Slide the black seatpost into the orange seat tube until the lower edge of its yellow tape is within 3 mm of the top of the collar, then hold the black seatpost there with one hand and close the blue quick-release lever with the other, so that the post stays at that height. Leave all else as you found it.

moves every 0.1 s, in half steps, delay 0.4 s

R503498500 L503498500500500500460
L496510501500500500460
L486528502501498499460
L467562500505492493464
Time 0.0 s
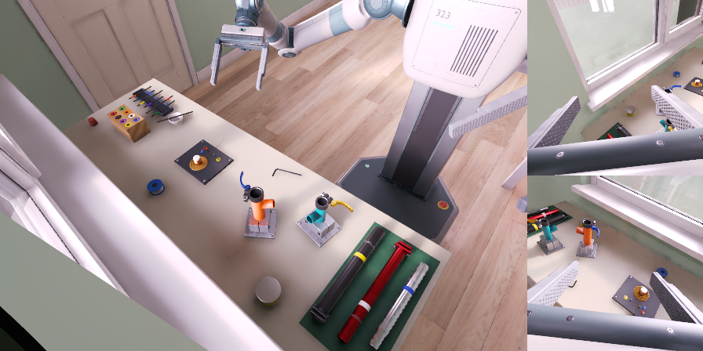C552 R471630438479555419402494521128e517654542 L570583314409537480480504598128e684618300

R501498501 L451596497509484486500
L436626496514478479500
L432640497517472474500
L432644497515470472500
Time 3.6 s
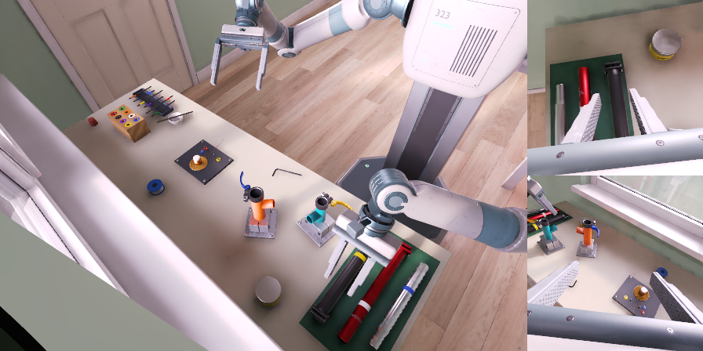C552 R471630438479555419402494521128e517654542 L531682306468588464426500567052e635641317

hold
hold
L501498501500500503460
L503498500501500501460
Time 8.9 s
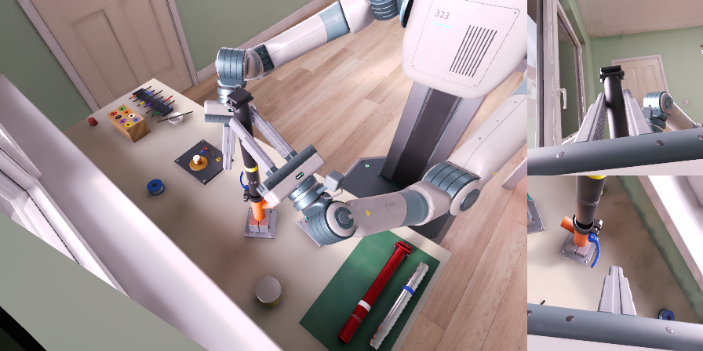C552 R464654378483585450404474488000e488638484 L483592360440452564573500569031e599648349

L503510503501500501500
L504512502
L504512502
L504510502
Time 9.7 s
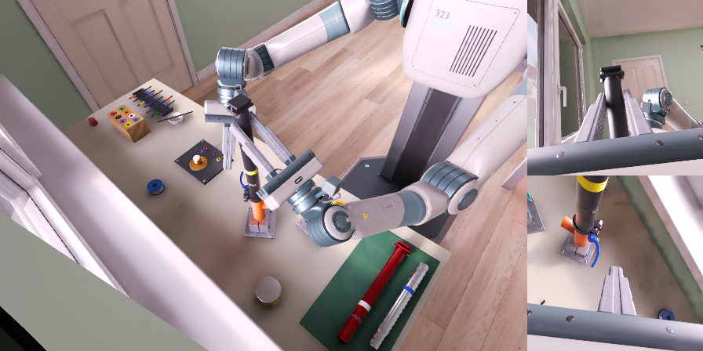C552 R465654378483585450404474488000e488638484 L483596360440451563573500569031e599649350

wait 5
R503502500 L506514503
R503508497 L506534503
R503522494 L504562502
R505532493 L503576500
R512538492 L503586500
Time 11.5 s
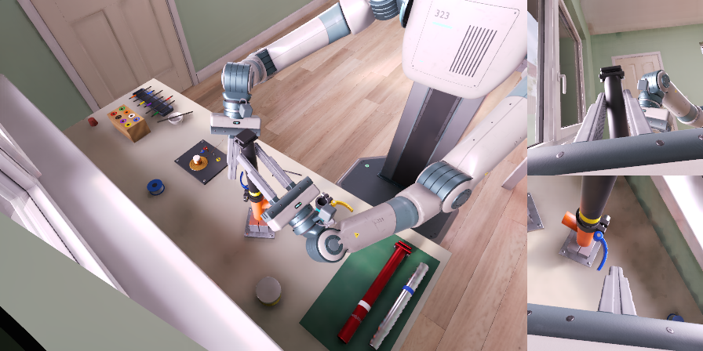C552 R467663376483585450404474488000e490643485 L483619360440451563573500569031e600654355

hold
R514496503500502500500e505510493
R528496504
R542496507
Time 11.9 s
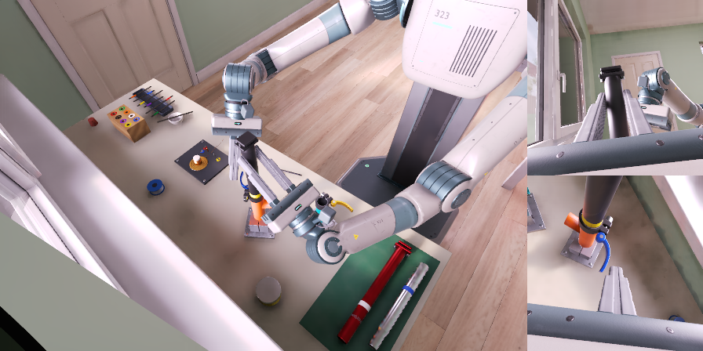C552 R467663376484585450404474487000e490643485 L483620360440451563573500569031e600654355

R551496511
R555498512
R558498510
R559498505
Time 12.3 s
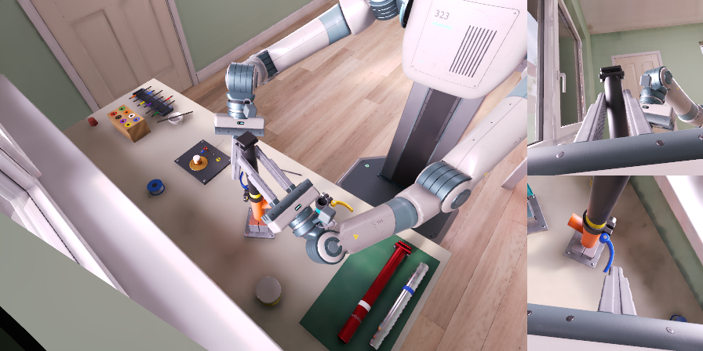C552 R470663376483585450404474487000e490644485 L483620360440451563573500569031e600654355

R560496497
R556496487
R552496477
R545496467
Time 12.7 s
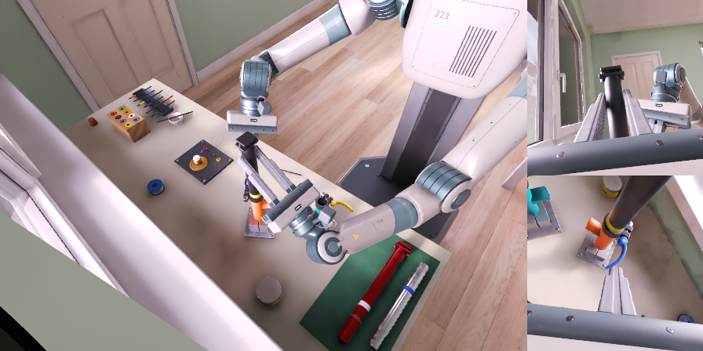C552 R478663378483585450404474488000e491646486 L483620360440451563573500569031e600654355

R539496459
R536494453
R530494450
R528492450 L503496506
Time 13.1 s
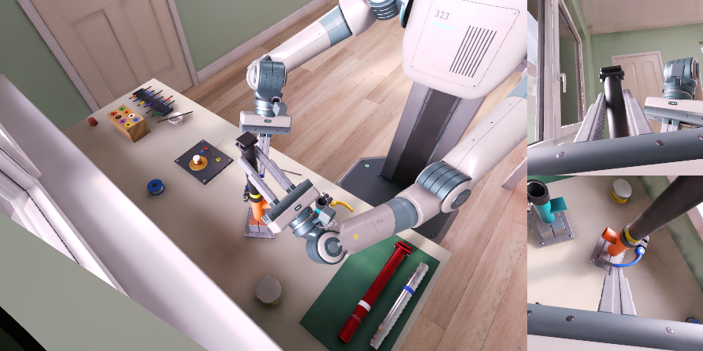C552 R487663376483585451404474488000e492648483 L483620360440451563573500569031e600654355

R526492449 L503496503
R525490450
R522490453 L504496502
R520490460
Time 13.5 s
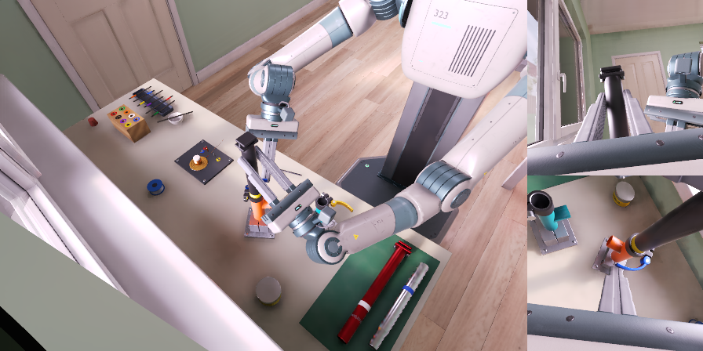C552 R490664372482586453404474489000e493648476 L483620360440451563573500569031e600654355

hold
R504492499 L504496502
hold
R501494501 L506496500
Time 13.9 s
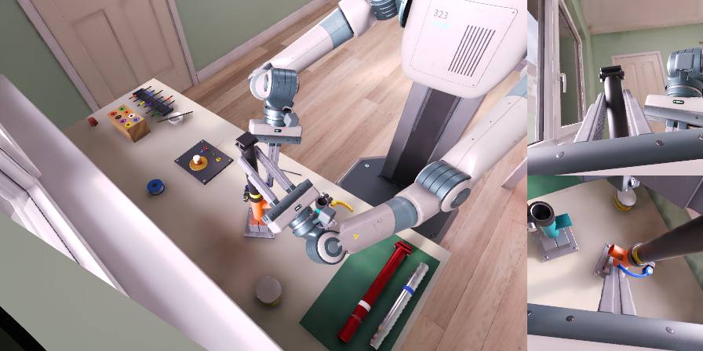C552 R493664367482587453404474488000e494648471 L483620360440451563573500569031e600654355

R500496503 L504496502
R502488514 L509496498500500500530
R508476536 L516494491
R516456556 L531492472
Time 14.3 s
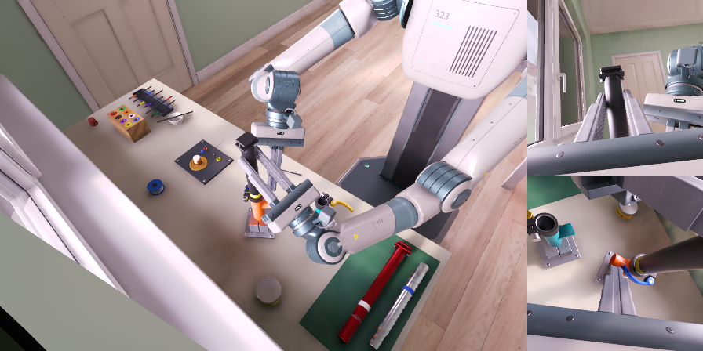C552 R494663365483586451404474487000e494649469 L483620360440451563573500569031e600654355

R525434572e471456545 L550488451
R528412575e455422549 L571478427
R529400573e450400549 L590468409
R527406565501500499540e454396545 L590464409
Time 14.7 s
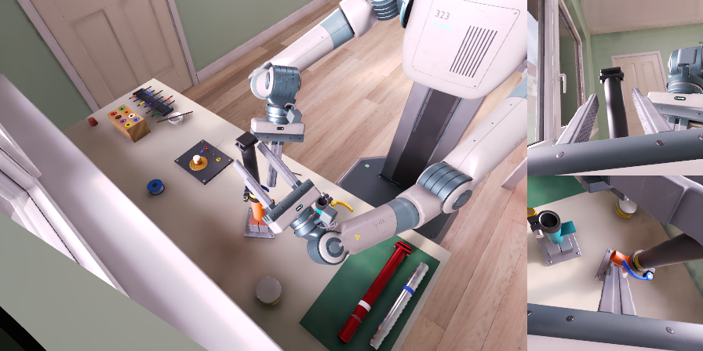C552 R494661368483585450404474488000e493648471 L484620359440451563573500569061e601655355

R522424550501500499540e463404539 L577466424
R514448533501500499540e475430529 L552474450
R506472519501500499513 L528484474
hold
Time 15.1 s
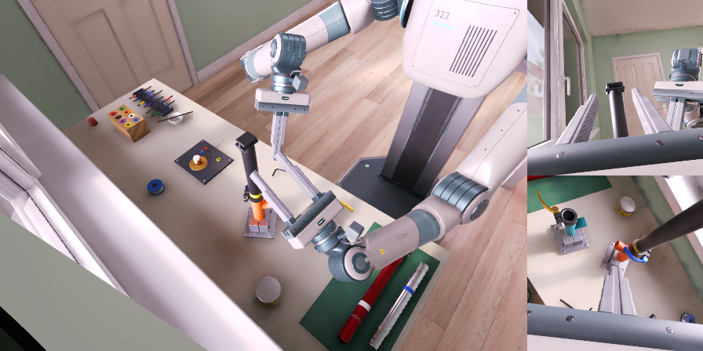C552 R498649379483585450404473488000e487638480 L493617349440451563573500569061e608657348

hold
hold
hold
hold
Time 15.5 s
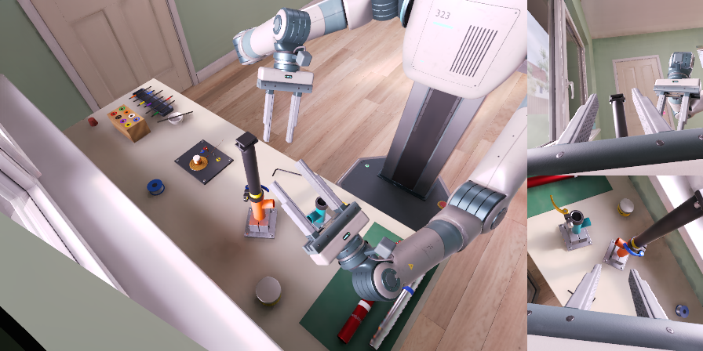C552 R500638386483585450404474488050e482625485 L503612339440451563573500569061e615658342

hold
hold
hold
L503498500
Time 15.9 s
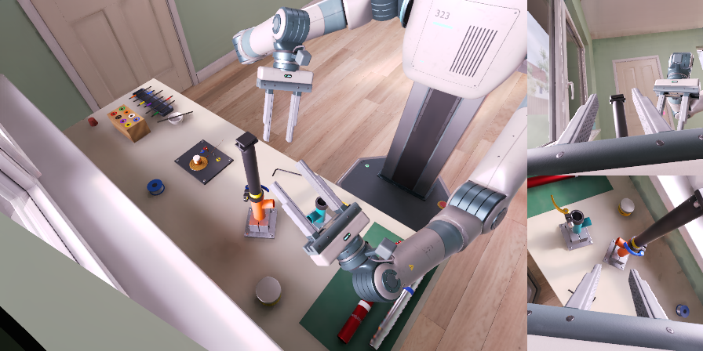C552 R500638386483585451404474488050e482624486 L504612338440451563573500569061e615658341

hold
hold
hold
hold
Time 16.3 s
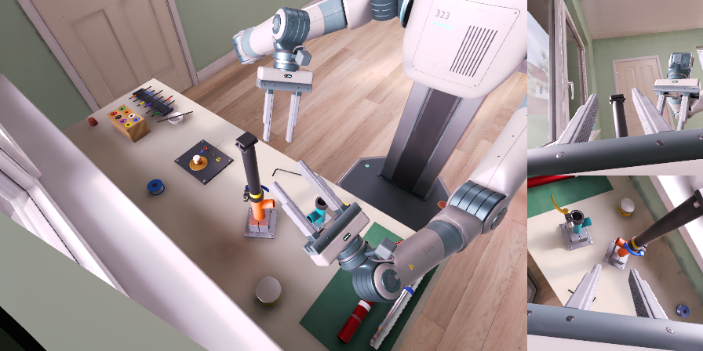C552 R500638386483585451404474488050e482624486 L503612338440451563573500569061e615658341

done
